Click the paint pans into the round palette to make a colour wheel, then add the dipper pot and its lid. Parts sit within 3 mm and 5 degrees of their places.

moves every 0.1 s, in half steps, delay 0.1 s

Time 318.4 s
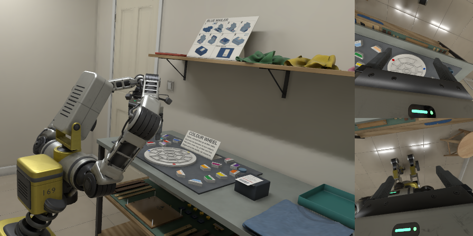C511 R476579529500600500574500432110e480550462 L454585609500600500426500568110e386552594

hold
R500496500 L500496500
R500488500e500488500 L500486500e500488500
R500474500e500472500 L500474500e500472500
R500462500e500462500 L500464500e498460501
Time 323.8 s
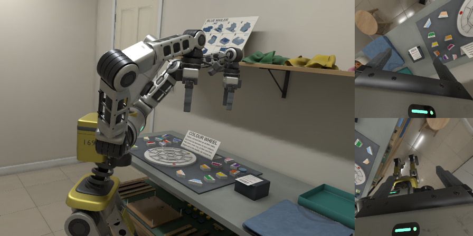C511 R511539482500600500499500400110e464510434 L555545552500600500501500600110e499512592

L527526550500478500460e514516535
L536542565500472500482
L540558574500468500500
L539568576500468500500e518532555
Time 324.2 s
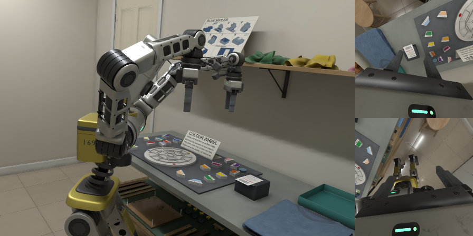C511 R511539482500600500499500400110e464510434 L562552563500600500483500599056e502516601

L541578578500468500500e524542560
L541586578500468500500e523550558
L541596578502466499500e525558555
L541602576502466499500e523562552
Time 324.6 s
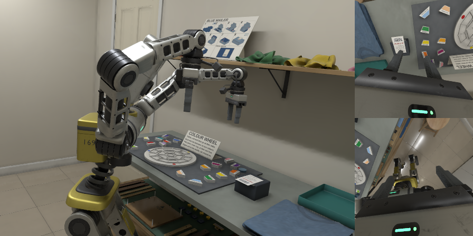C511 R511539482500600500499500400110e464510434 L571570580500600500460500591056e507527613

L541608576500468500500e522566548
L541614576500468500500e522570539
L541620576499468498500e522574533
L541626576499468498500
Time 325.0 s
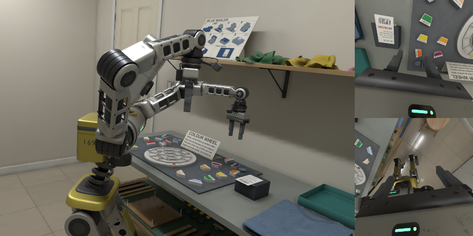C511 R511539482500600500499500400110e464510434 L580595597500600500438500579056e513543622

L538630574500468500500
L536630567502470499500
L527612550502478499500
L518582532502486499500
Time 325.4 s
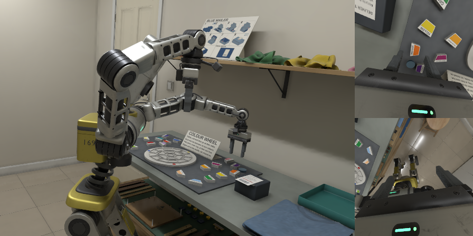C511 R511539482500600500499500400110e464510434 L588623612499600500422500562056e518559622

L511542516
hold
L501500498499500498500
L499498498
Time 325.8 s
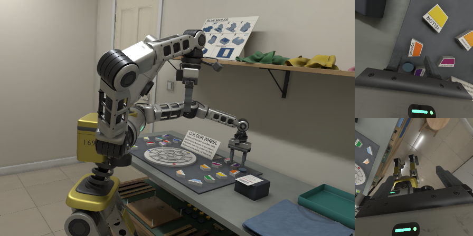C511 R511539482500600500499500400110e464510434 L590631615500600500419500559056e519562621

hold
L500502500
L496518501
L495532504
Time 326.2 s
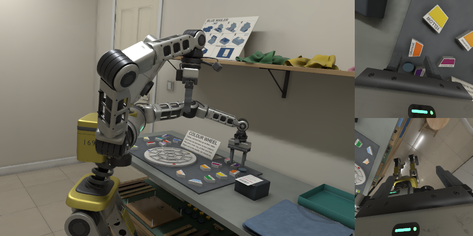C511 R511539482500600500499500400110e464510434 L589631615500600500419500559056e519563622

L493540504
L495538504
L497532503
L500522500
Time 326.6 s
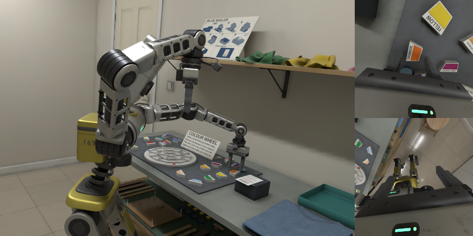C511 R511539482500600500499500400110e464510434 L588639616500600500419500559056e519566623

L499518498
L502514499
L500508500
hold
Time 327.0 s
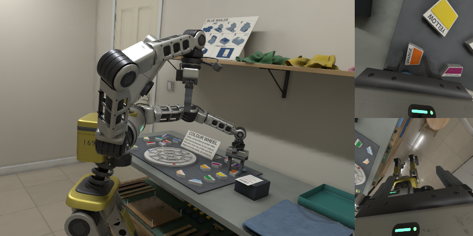C511 R511539482500600500499500400110e464510434 L588643616500600500419500559056e519568622

L500500500
L500500500500500500460
L500502500500500500460
L500500500500500500460
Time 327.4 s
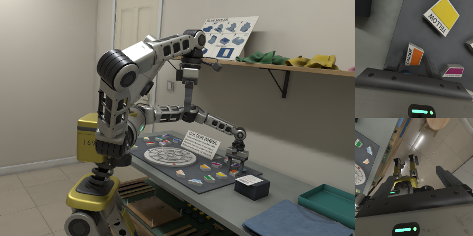C511 R511539482500600500499500400110e464510434 L588643616500600500419500559038e519568622

L500500500500500500490
L500500500500500500490
L500500500500500500490
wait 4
L500478500
L496454501
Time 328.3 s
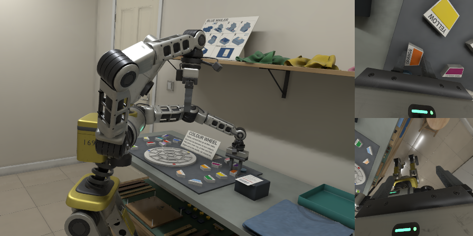C511 R511539482500600500499500400110e464510434 L588642616500600500419500559037e519567622

L482446509500498500500
L461454522500496500500
L435466540500492500500
L413478551499488502500e419482586
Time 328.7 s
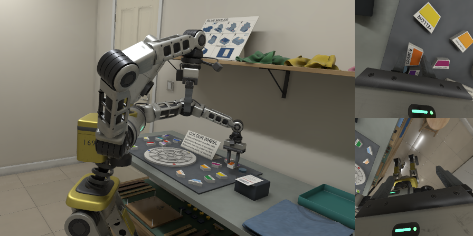C511 R511539482500600500499500400110e464510434 L580632621501600501417500556037e511559633

L399488554499486502500e407504590
L398496557500486500500
L396498557500486500500
L395500556501486502500
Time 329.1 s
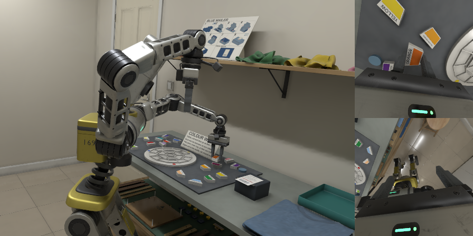C511 R511539482500600500499500400110e464510434 L558630633501600500412501547037e489561651

L395500556501486502500
L396502557501488502500
L402502556501488502500
L409504552501488502500
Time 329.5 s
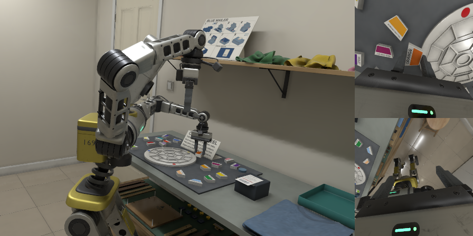C511 R511539482500600500499500400110e464510434 L535630645500600500407500538037e465570659

L430504539501490502500
L453506526500494500500
L477514513
L493520504
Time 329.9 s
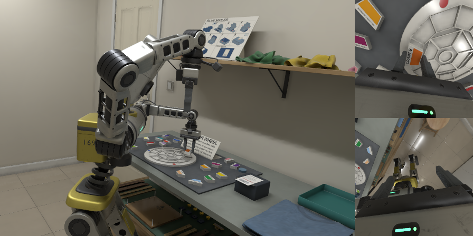C511 R511539482500600500499500400110e464510434 L524632651501600500406501533037e452576660

L500514500501500502500
hold
hold
hold
L502512499
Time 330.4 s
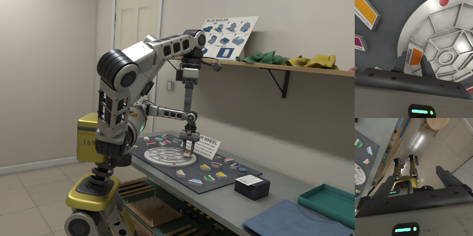C511 R511539482500600500499500400110e464510434 L524634651500600500406500533037e453576660

L501524498
L499524498
L500516500
L500518500
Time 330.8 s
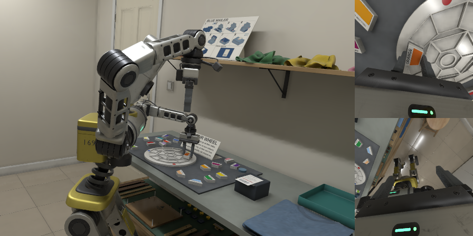C511 R511539482500600500499500400110e464510434 L524638651500600500406500533037e453576660

L500522500
L500524500
L500532500
hold
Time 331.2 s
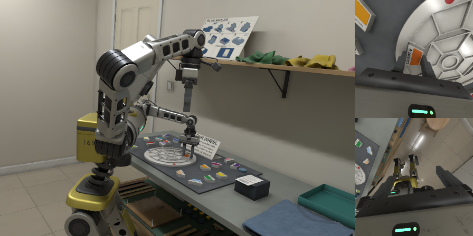C511 R511539481500600500499500400110e464510434 L524640651500600501406500533037e454575660

L500528500
L500512500
L500498500
L500494500
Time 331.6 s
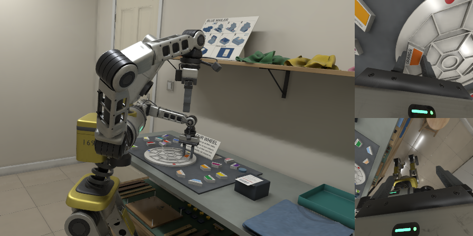C511 R511539482500600500499500400110e464510434 L524640651500600501406500533037e454576660

hold
hold
hold
L502494499498500501510
L502494499498500501509
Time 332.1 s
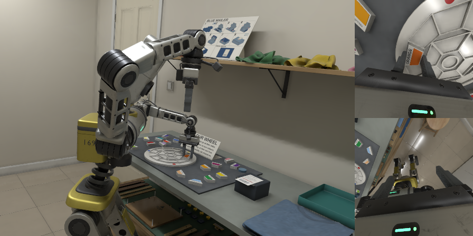C511 R511539482500600500499500400110e464510434 L524640651500600501406500533037e454575660

hold
L498500501
hold
hold
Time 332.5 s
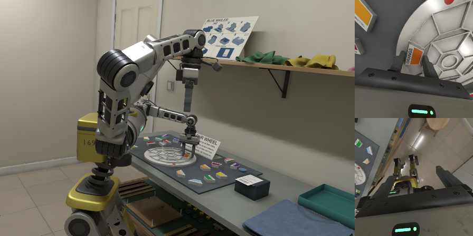C511 R511539482500600500499500400110e464510434 L524639651500600500406500533046e454575660

hold
L500478500
L501460498500500500510
L507466481500494500500
